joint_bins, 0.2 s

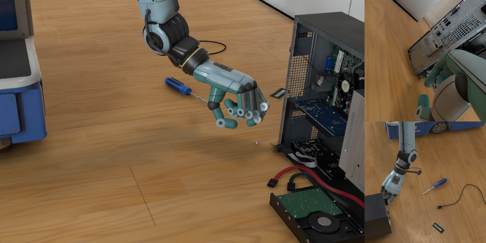R joints -85 91 47 26 50 -42 -31, 418 677 43, 33 11 -94, 51 81 28, 7, tips 21 38 128, 21 75 130, 7 51 88, -12 48 79, -25 46 71. Camera 1283 236 573, -83 29 -47, 32 95 3

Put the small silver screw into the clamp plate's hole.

129 128 131 124 133 131 151 18 128 128 128 128 128 128 128 128 128 128 128 128 128 128 128
